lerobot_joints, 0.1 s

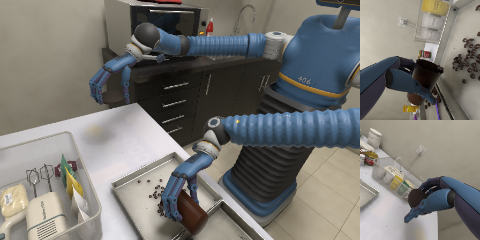R joints 86 43 -66 88 -127 64 -134, 947 -247 240, 22 14 -97, 97 2 22, 80, tips 16 2 145, 23 96 142, 6 98 142, -11 95 137. L joints 108 23 -119 91 33 -75 73, 923 131 91, 34 53 -78, -94 16 -30, 71, tips 15 2 144, 23 -86 143, 5 -83 143, -11 -81 138. Torso joints 271. Camera 1140 316 570, -53 -63 -57, -80 59 10
{"right_j1.pos": 85.9, "right_j2.pos": 42.9, "right_j3.pos": -66.1, "right_j4.pos": 88.2, "right_j5.pos": -126.6, "right_j6.pos": 63.7, "right_j7.pos": -134.2, "right_grip.pos": 69, "right_thumb_x.pos": 15.6, "right_thumb_y.pos": 2.1, "right_thumb_z.pos": 145.3, "right_index_x.pos": 22.8, "right_index_y.pos": 95.9, "right_index_z.pos": 142.1, "right_middle_x.pos": 6.0, "right_middle_y.pos": 98.1, "right_middle_z.pos": 141.7, "right_ring_x.pos": -10.5, "right_ring_y.pos": 95.3, "right_ring_z.pos": 136.6, "left_j1.pos": 107.6, "left_j2.pos": 23.1, "left_j3.pos": -119.4, "left_j4.pos": 90.9, "left_j5.pos": 32.7, "left_j6.pos": -74.5, "left_j7.pos": 72.7, "left_grip.pos": 61, "left_thumb_x.pos": 15.0, "left_thumb_y.pos": 1.6, "left_thumb_z.pos": 144.2, "left_index_x.pos": 22.7, "left_index_y.pos": -85.9, "left_index_z.pos": 142.5, "left_middle_x.pos": 5.3, "left_middle_y.pos": -83.2, "left_middle_z.pos": 142.9, "left_ring_x.pos": -10.7, "left_ring_y.pos": -80.9, "left_ring_z.pos": 137.8, "t1.pos": 271.1}

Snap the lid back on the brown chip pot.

{"right_j1.pos": 86.0, "right_j2.pos": 43.0, "right_j3.pos": -66.1, "right_j4.pos": 88.4, "right_j5.pos": -126.6, "right_j6.pos": 63.8, "right_j7.pos": -134.2, "right_grip.pos": 56, "right_thumb_x.pos": 16.2, "right_thumb_y.pos": 30.5, "right_thumb_z.pos": 147.0, "right_index_x.pos": 20.9, "right_index_y.pos": 74.4, "right_index_z.pos": 141.0, "right_middle_x.pos": 6.8, "right_middle_y.pos": 85.2, "right_middle_z.pos": 140.3, "right_ring_x.pos": -9.6, "right_ring_y.pos": 91.0, "right_ring_z.pos": 136.4, "left_j1.pos": 107.6, "left_j2.pos": 23.2, "left_j3.pos": -119.4, "left_j4.pos": 91.0, "left_j5.pos": 32.7, "left_j6.pos": -74.5, "left_j7.pos": 72.7, "left_grip.pos": 49, "left_thumb_x.pos": 15.2, "left_thumb_y.pos": -19.0, "left_thumb_z.pos": 146.9, "left_index_x.pos": 22.4, "left_index_y.pos": -72.6, "left_index_z.pos": 140.4, "left_middle_x.pos": 4.9, "left_middle_y.pos": -69.3, "left_middle_z.pos": 139.0, "left_ring_x.pos": -10.4, "left_ring_y.pos": -77.7, "left_ring_z.pos": 137.8, "t1.pos": 271.3}
